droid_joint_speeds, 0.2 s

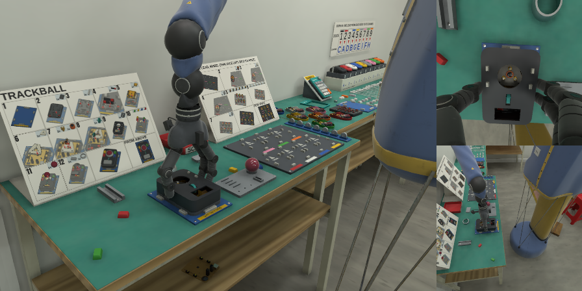R joints 101 11 -126 115 -55 -4 -62, 586 34 42, 1 0 -100, -32 -95 -1, 98, tips 0 -61 176, 15 59 178, -15 59 178. Torso joints 750. Camera 165 733 483, 40 -83 -38, -90 -44 3

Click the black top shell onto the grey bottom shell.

[-0.04, -0.01, -0.02, -0.03, 0.01, -0.02, -0.02, 0.45, 0.000, 0.000, 0.000, 0.000, 0.000, 0.000, 0.000, 0.000, 0.000, -0.001]
